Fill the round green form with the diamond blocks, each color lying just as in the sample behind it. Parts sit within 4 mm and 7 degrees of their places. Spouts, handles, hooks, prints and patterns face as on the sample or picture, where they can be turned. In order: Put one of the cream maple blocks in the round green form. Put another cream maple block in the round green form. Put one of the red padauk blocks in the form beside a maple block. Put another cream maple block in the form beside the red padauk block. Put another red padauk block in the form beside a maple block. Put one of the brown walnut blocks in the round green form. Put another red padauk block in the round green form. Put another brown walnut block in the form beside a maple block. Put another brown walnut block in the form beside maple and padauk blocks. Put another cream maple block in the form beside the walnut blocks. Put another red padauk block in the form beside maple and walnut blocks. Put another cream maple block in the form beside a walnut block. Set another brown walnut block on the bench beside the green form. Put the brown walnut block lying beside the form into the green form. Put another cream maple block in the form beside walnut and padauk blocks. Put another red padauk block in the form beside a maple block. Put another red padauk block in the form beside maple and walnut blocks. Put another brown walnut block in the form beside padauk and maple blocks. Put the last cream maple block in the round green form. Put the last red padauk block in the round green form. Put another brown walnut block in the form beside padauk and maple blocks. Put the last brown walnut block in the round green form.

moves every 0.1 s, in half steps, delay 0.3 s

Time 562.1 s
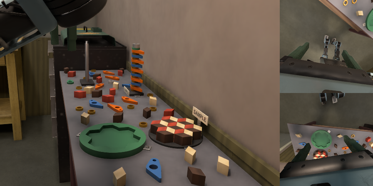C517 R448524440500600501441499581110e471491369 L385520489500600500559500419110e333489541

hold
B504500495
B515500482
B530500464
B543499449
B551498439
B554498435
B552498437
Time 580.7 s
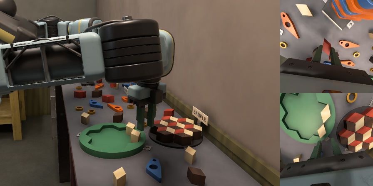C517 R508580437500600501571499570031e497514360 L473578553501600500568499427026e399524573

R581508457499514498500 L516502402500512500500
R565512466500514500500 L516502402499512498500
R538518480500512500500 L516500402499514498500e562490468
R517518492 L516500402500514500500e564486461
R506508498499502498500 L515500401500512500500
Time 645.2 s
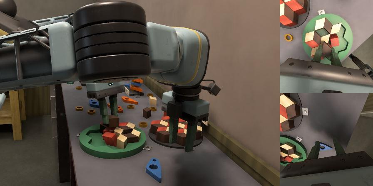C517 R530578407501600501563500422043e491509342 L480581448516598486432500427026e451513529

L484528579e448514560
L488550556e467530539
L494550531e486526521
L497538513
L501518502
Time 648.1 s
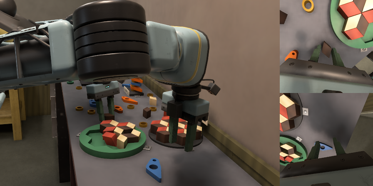C517 R530578407501600501563500422043e491508342 L475593478516598486432500427036e433521554

L497464503
L498454501
L500458500
L500468503
L501474514504500505500
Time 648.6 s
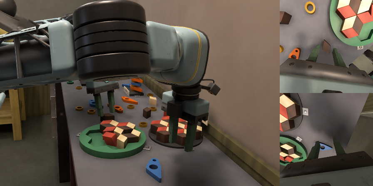C517 R530578407501600501563500422043e491508342 L474587479516598486432500427043e432519554

L504478527506500508500
L508486535509500511500
L509492539510500512500e499484496
L507496541513500513500
L507494541512500511500
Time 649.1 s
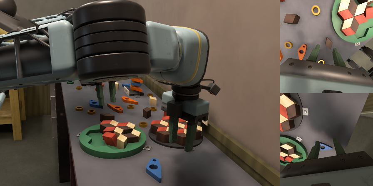C517 R530578407501600501563500422043e491508342 L475579483512599489432500427043e430514555

L504496533509500511500
L503498526506500508500
L503498513505500503500
hold
hold
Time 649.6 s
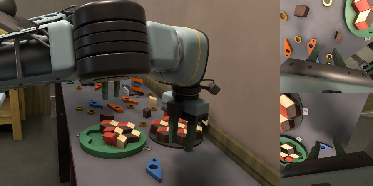C517 R530578407501600500563500422043e491509342 L476578493501600498432499427043e430512555

hold
B500501500
B499503500
B498507500
B498511500
B497515500
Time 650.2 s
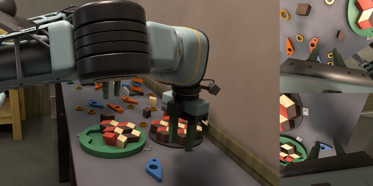C517 R530578407501600501563500422043e491508342 L477577494500600500432500427043e430512555

B496518500
B495521500
B495524500
B494527499
B494530499
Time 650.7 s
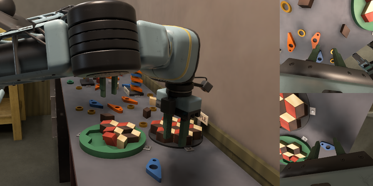C517 R526578414501600501563500422043e487509348 L473577500500600500432500427043e427512560

B493532500
B492534500
B492535500
B492537499
B492538499
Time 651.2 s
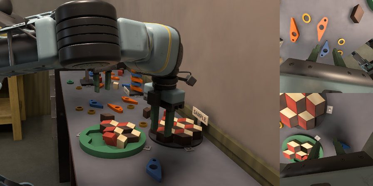C517 R518578428501600501562500422043e480509361 L465577515500600500431500427043e419512574

B492538500
B492538500
B492538500
B492538499
B492537500
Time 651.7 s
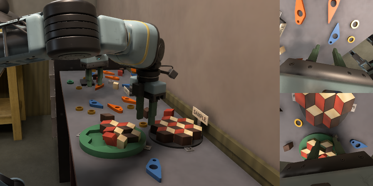C517 R507578446501600500562500422043e469509379 L455577533500600500431500427043e409512592

B492535500
B492533500
B493532499
B494530499
B494527500
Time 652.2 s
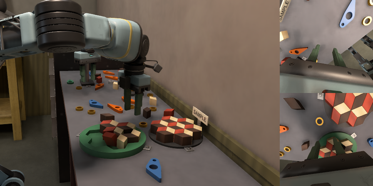C517 R497578464501600500562500422043e459509397 L444577551500600500431500427043e399512610

B495524500
B495521500
B496518500
B497514500
B498510500
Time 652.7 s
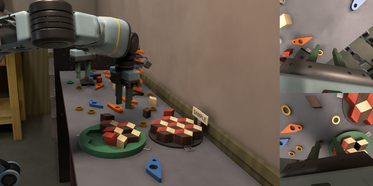C517 R489578477501600500562500422043e451509411 L437577564500600500431500427043e391512624

B498507500
hold
hold
hold
hold
